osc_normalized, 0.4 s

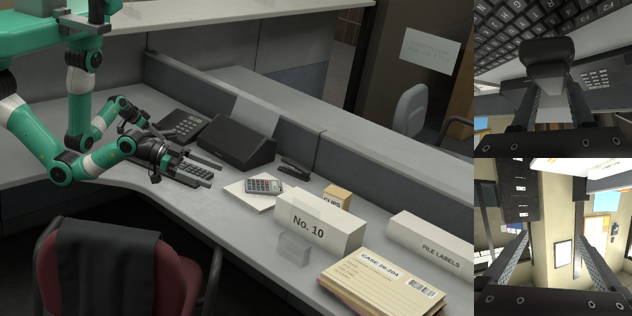R 655 -88 366, 97 16 -16, -14 98 12, 80. L 110 554 89, 45 62 -64, -81 59 0, 36. Base. Camera 1221 -1356 1111, -33 83 -44, 90 42 12

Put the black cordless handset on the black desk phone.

[0.000, 0.000, 0.000, 0.000, 0.000, 0.000, -1.00, -0.247, 0.413, 0.080, 0.158, -0.055, 0.239, 1.00, -0.002, 0.001, 0.001]
